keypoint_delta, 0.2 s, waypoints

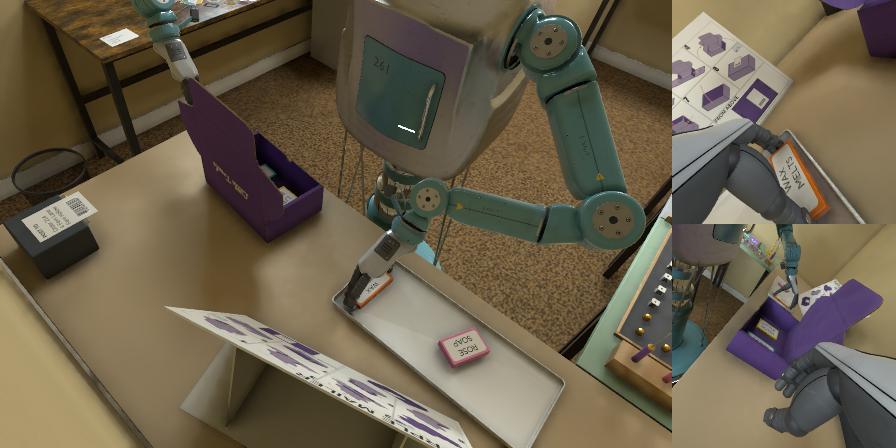R -286 654 908, 0 100 0, 51 0 -86, 26, tips 15 26 125, 21 67 126, 4 68 125. L 128 772 504, 0 100 0, 71 0 70, 96, tips 16 13 123, 21 -106 124, 4 -107 125. Base. Camera 790, 6 76 65, 100 -8 0

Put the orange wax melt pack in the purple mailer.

R500500500500500500500500500t500500500i500500500m500501500 L501501501489501488507499507t500490502i500505501m500505500 B500500500
